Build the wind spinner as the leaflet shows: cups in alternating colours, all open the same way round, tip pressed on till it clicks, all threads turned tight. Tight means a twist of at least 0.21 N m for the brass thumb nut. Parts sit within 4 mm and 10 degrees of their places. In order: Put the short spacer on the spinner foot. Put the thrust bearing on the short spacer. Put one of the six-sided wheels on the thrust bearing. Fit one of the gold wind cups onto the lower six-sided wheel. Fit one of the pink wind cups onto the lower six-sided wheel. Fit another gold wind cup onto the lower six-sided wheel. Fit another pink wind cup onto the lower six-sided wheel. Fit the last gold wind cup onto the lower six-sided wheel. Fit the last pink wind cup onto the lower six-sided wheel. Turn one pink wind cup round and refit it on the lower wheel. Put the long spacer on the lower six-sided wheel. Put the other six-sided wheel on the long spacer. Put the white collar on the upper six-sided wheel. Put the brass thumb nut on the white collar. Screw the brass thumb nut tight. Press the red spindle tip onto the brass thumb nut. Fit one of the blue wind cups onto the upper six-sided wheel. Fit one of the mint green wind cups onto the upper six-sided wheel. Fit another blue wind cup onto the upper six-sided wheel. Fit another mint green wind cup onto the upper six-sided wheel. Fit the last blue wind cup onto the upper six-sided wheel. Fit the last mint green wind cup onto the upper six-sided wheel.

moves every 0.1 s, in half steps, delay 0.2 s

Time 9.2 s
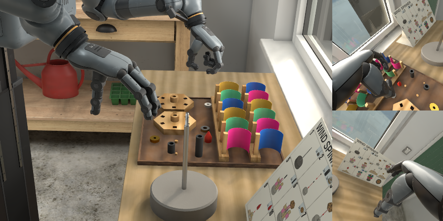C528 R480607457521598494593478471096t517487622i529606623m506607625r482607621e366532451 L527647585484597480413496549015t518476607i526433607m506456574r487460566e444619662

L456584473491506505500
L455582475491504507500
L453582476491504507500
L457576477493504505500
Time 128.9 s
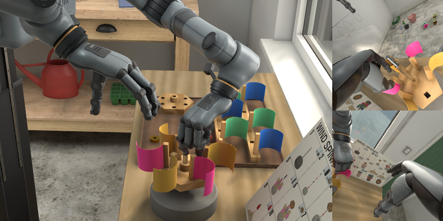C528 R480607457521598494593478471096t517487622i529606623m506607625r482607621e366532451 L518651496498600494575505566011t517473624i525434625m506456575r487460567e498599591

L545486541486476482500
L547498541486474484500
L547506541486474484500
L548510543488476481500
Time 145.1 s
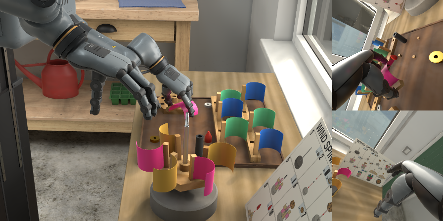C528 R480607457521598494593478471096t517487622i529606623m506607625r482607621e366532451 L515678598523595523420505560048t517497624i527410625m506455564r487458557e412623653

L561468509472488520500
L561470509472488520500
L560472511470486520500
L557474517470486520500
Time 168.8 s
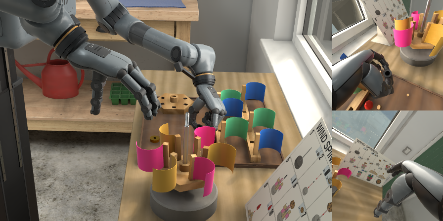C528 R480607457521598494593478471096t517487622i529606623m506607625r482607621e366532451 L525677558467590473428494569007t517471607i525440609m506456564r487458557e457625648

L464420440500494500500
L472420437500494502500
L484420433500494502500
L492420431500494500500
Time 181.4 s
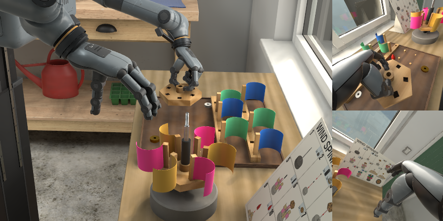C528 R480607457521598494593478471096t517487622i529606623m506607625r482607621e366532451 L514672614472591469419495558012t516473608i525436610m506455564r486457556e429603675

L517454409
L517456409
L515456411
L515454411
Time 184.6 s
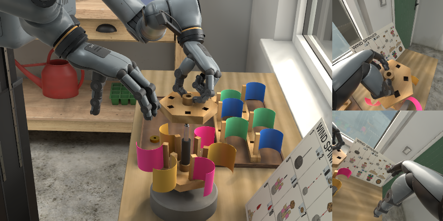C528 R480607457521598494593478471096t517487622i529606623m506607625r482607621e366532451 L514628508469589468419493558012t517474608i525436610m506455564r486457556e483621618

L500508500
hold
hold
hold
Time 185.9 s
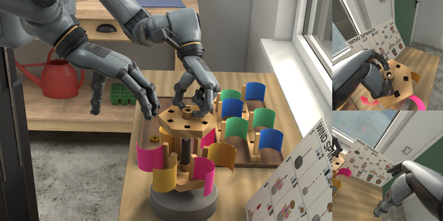C528 R480607457521598494593478471096t517487622i529606623m506607625r482607621e366532451 L514637508469589467419493558012t517474608i525436610m506455564r486457556e480623620

L496504500
L496504498
L498506498
L500508498
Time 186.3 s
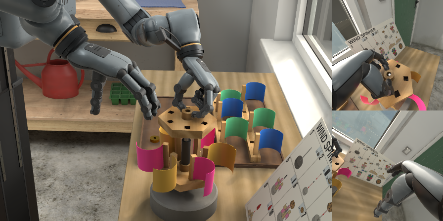C528 R480607457521598494593478471096t517487622i529606623m506607625r482607621e366532451 L514638508469589467419494558012t517474608i525436609m506455564r486457556e480623620

L500510500
hold
hold
hold
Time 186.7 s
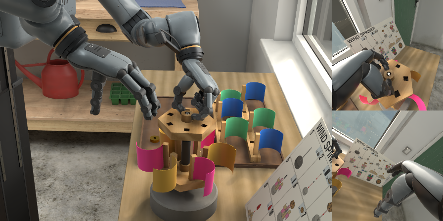C528 R480607457521598494593478471096t517487622i529606623m506607625r482607621e366532451 L514639508469589468419493558012t517474608i525436609m506455564r486457556e479623620

hold
hold
L500496500
hold
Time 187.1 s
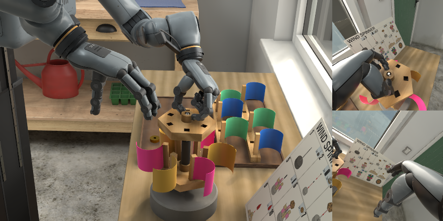C528 R480607457521598494593478471096t517487622i529606623m506607625r482607621e366532451 L514639508469589467419493558012t517474608i525436609m506455564r486457556e479623620

hold
hold
L500518502
L500536502
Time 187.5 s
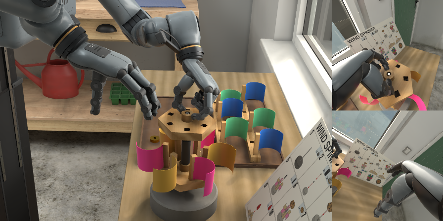C528 R480607457521598494593478471096t517487622i529606623m506607625r482607621e366532451 L514639508469589467419493558012t517474608i525436609m506455564r486457556e480623620

L498534500
L498522500
L500514502
L500512502t501493498i499509496
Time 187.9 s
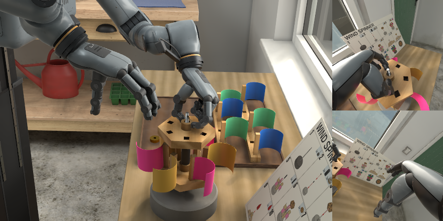C528 R480607457521598494593478471096t517487622i529606623m506607625r482607621e366532451 L514645508469589468419493559012t517474608i525436609m506455564r486457556e478624621

Lt501498499i500503499
L500502500t500501500i500499500
Lt500502500i500498500
Lt500503500i500498500
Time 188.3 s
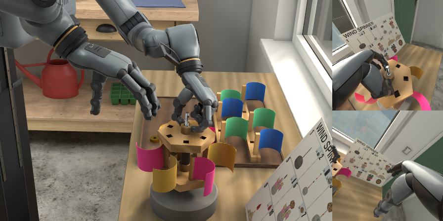C528 R480607457521598494593478471096t517487622i529606623m506607625r482607621e366532451 L514647508469589467419493559012t517474608i525436610m506455564r486457556e477625621

Lt500503500i500497500
Lt500505500i500493500m500500502r500501502
Lt500506500i501492500m500501505r500501505
Lt500504499m500500506r500501505
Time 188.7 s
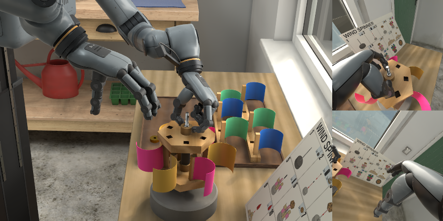C528 R480607457521598494593478471096t517487622i529606623m506607625r482607621e366532451 L514647508469589467419493559017t517477608i526433610m506455564r486457556e477625621

Lm500500506r500501505
Lm500500505r500501505
Li500500499m500501504r500501504
Lm500501503r500501503
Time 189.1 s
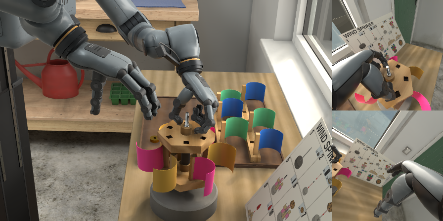C528 R480607457521598494593478471096t517487622i529606623m506607625r482607621e366532451 L514647508469589467419493559025t517482607i526426610m506455571r487459563e477625621

hold
hold
L500490500
L500480500
L500468504500502500500
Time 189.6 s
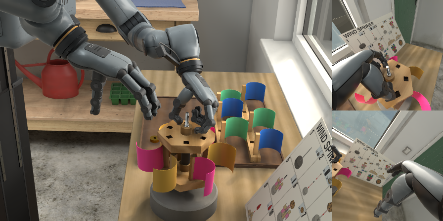C528 R480607457521598494593478471096t517487622i529606623m506607625r482607621e366532451 L514647508469589467419493559024t517482607i526426609m506456574r487460567e477625621

L503464512502504498500t501498500i500502500
L517480538503510496500
L529502569505516493500t501495500i500505499m500500498r500500498
L535516588505518491500t500500501i500501500m500500501r500499500
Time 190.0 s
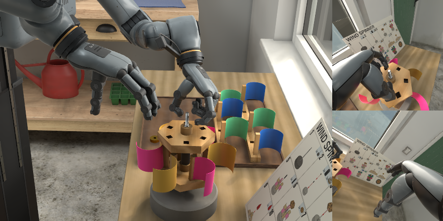C528 R480607457521598494593478471096t517487622i529606623m506607625r482607621e366532451 L514642509469589468420493559024t517482607i526426609m506456575r487460567e479623621

L537520592505516491500t500496499i500504499m500500499r500500499
L537524590505516493500t499500500i500499501m500500501r500500501
L535526588505516493500t500499500i500502500
L535528588505514491500t500501501i500498501
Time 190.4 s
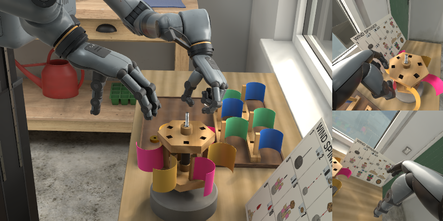C528 R480607457521598494593478471096t517487622i529606623m506607625r482607621e366532451 L522644527472593476427496569019t518479607i526430608m506456574r487459566e479619635

L535528590505514491500
L533528593505514493500
L530528595503514494500
L526528594503514492500
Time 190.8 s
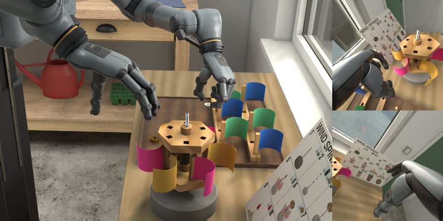C528 R480607457521598494593478471096t517487622i529606623m506607625r482607621e366532451 L529649545475595482435497576019t518478608i526430609m506456575r487460566e476613649

L524528594505514491500
L520526594505514491500
L516526595503514492500
L512528597503514492500
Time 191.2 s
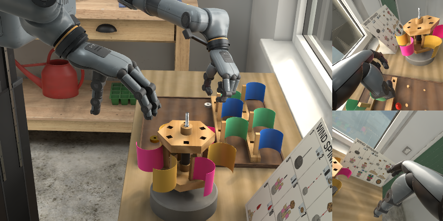C528 R480607457521598494593478471096t517487622i529606623m506607625r482607621e366532451 L536656568479597488444499583019t517478608i526429609m506456575r487460567e472606660

L510528598503514492500
L508528596503516492500
L506528596503516492500
L502528597503514492500
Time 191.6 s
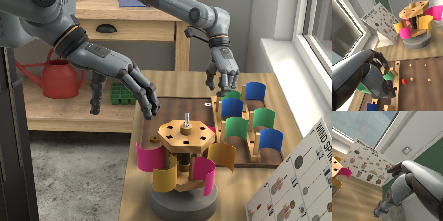C528 R480607457521598494593478471096t517487622i529606623m506607625r482607621e366532451 L539662590485599492454501589019t518478608i526429609m506456575r487460567e466600668

L500528597501514492500
L500530599501514492500
L500534597503514492500
L499540593503516492500
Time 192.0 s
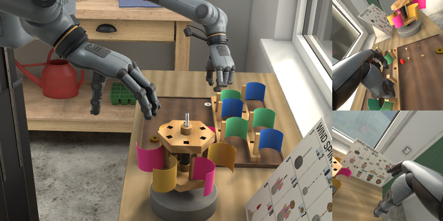C528 R480607457521598494593478471096t517487622i529606623m506607625r482607621e366532451 L540669612491599494464502593019t518478608i526429609m506456575r487460567e460597673

L500544585503516492500
L500548564503514492500
L501544540501512494500
L500526518
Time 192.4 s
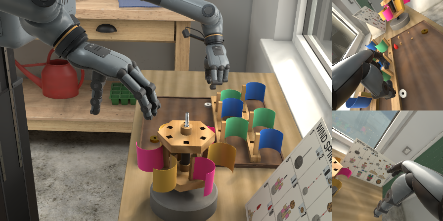C528 R480607457521598494593478471096t517487622i529606623m506607625r482607621e366532451 L540677632497600496476503597019t518478608i526429609m506456575r487460567e457599673

L500506504502502498500
L498500500
hold
hold
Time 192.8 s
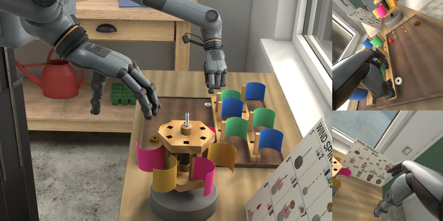C528 R480607457521598494593478471096t517487622i529606623m506607625r482607621e366532451 L540683638500600497481503598019t518478608i526429609m506456575r487460567e458601671

hold
hold
L500502500
hold
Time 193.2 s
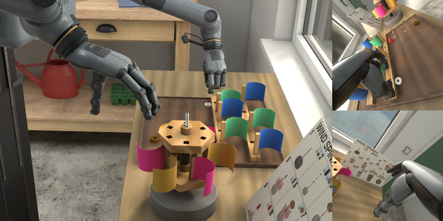C528 R480607457521598494593478471096t517487622i529606623m506607625r482607621e366532451 L540683638501600497481503598019t518478608i526429609m506456575r487460567e458601672

hold
hold
L500526500500506502500
L500550500500512502500
L502552500500512500500
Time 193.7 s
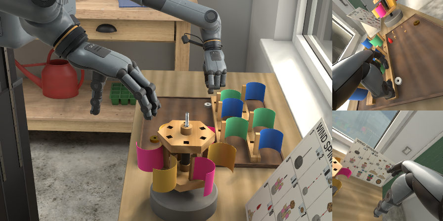C528 R480607457521598494593478471096t517487622i529606623m506607625r482607621e366532451 L540684638501600497481503598019t518478608i526429609m506456575r487460567e458601671

L502544500500508500500
L500534500500504500500
L498524500
L498518500
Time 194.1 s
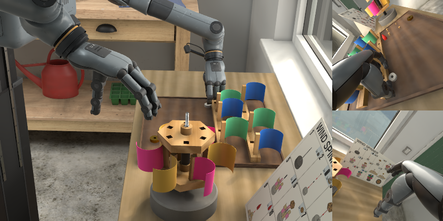C528 R480607457521598494593478471096t517487622i529606623m506607625r482607621e366532451 L540693638499600497488503599019t518478608i526429609m506456575r487460567e463607665

L500514500
hold
hold
L500500502
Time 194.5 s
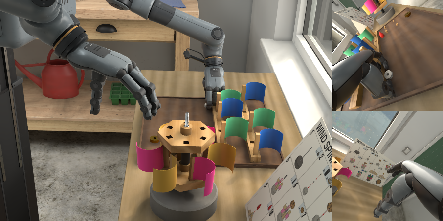C528 R480607457521598494593478471096t517487622i529606623m506607625r482607621e366532451 L540698638499600497489503599019t518478608i526429609m506456575r487460567e464609663

hold
L498500502
L498502500t500497500i500503500
Lt500495500i500505500
Li500505500
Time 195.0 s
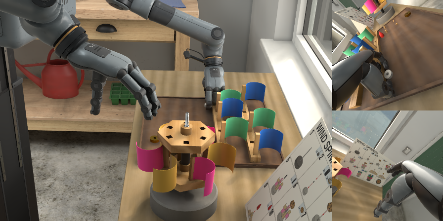C528 R480607457521598494593478471096t517487622i529606623m506607625r482607621e366532451 L540699638499600497489503599019t518478608i526429609m506456575r487460567e464609663

Li500505500
Li500505500
Lt500498500i500505500
Lt500497500i500503500
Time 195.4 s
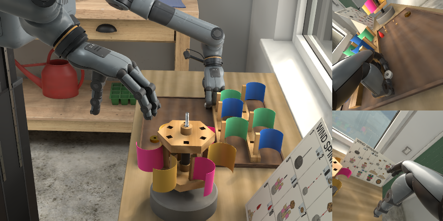C528 R480607457521598494593478471096t517487622i529606623m506607625r482607621e366532451 L540699638500600497489503599011t518474608i526435609m506456575r487460567e464609663

Lt500500499i500501499
Lt500498499i500503498m500500497r500500497
hold
Lt500496499i500504499m500500497r500500497
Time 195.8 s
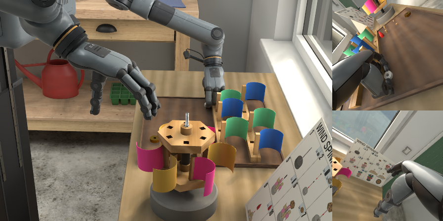C528 R480607457521598494593478471096t517487622i529606623m506607625r482607621e366532451 L540699638499600497489503599010t518473608i525437609m506456575r487460566e464609663

Lm500500497r500500497
Li499505499m500500497r500500497
Li500505498m500500497r500500497
Lm500500497r500500497
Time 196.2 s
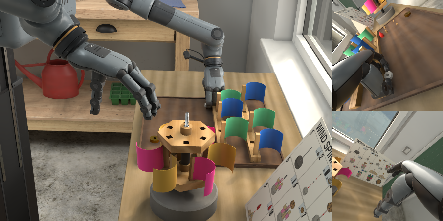C528 R480607457521598494593478471096t517487622i529606623m506607625r482607621e366532451 L540699638500600497489503599009t517472608i525438609m506456571r487460563e464609663

L500500502
L500494502m500500497r500499499
L500488500e501488512
L500478500e498484516
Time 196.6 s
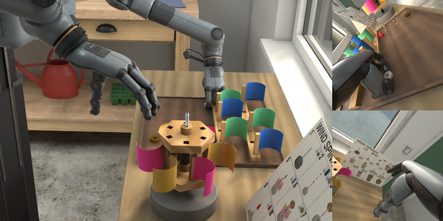C528 R480607457521598494593478471096t517487622i529606623m506607625r482607621e366532451 L540699638499600497489503599009t517472608i525438609m506456568r487460559e464609663

L500470500
L500466498
L500458498
L499440488500496500500
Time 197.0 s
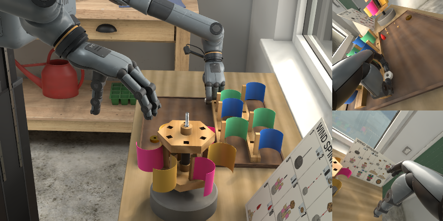C528 R480607457521598494593478471096t517487622i529606623m506607625r482607621e366532451 L540693638500600497489503599009t517472608i525438609m506456566r487459559e463606666

L497422476500492500500
L493416459500490500500
L489422441498488502500
L487432425498486502500
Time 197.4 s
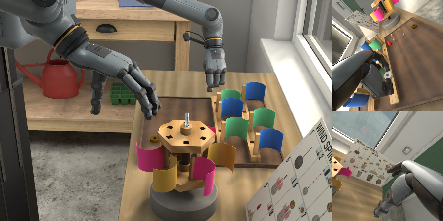C528 R480607457521598494593478471096t517487622i529606623m506607625r482607621e366532451 L540681635500600497486503599009t517472608i525438609m506456566r487459559e459600672

L488444417500484500500e494466517
L487454411500484500500
L484462405498484500500
L484468401498484500500
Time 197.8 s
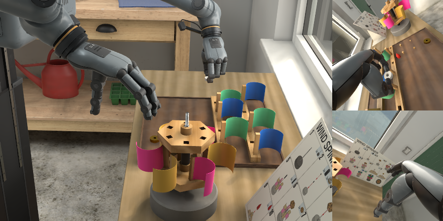C528 R480607457521598494593478471096t517487622i529606623m506607625r482607621e366532451 L537666620500600498476502597009t517472608i525438609m506456566r487459559e456592677

L484470401500484500500
L484472401500484500500
L484472401498484500500
L484472401498484500500
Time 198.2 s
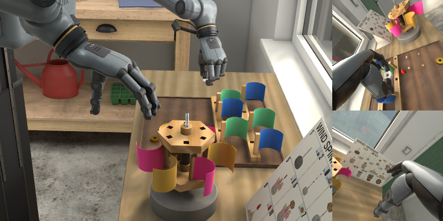C528 R480607457521598494593478471096t517487622i529606623m506607625r482607621e366532451 L533657596500600498463502593009t517472608i525438609m506456566r487459559e459591676

L484472401500484498500
L484470401500482498500
L484470401498482500500
L484472401500482500500
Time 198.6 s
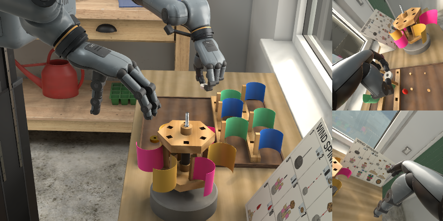C528 R480607457521598494593478471096t517487622i529606623m506607625r482607621e366532451 L529651573501600498451502587009t517472608i525438609m506456566r487459559e464600670

L484472401500484500500
L486472401500484500500
L484472401500482498500
L484470401500482498500
